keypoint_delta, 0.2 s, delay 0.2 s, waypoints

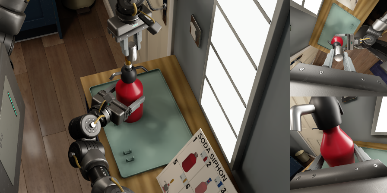R -49 1216 922, 60 21 77, 79 0 -62, 83. L -38 980 896, 1 100 0, -82 1 -57, 29. Camera 2100, 0 80 60, 100 0 0

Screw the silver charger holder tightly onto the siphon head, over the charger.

R500499501507502494495500504 L489502525508499497489499505
